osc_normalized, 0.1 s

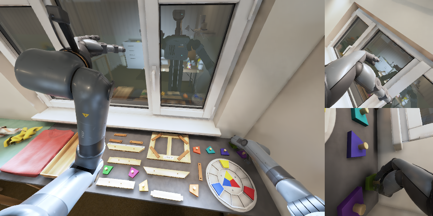R 610 -554 34, 38 -45 -81, 78 62 2, 7, tips 17 35 123, 25 59 123, 6 58 125, -13 40 64. L 544 183 705, 85 -52 -8, -52 -85 -10, 96, tips 17 13 122, 29 -106 123, 6 -107 125, -18 -107 121. Base. Camera 136 0 770, 78 1 -63, 1 -100 0

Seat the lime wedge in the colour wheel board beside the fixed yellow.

[0.000, -0.001, 0.004, 0.000, 0.000, 0.000, 1.00, 0.000, 0.000, 0.000, 0.000, 0.000, 0.000, 0.000, 0.000, 0.000, 0.000, 0.000, -0.006, 0.000, 0.000, 0.000, 0.000, 0.000, 0.000, -1.00, 0.000, 0.000, 0.000, 0.000, 0.000, 0.000, 0.000, 0.000, 0.000, 0.000, 0.000, 0.000, 0.000, 0.000, 0.000]
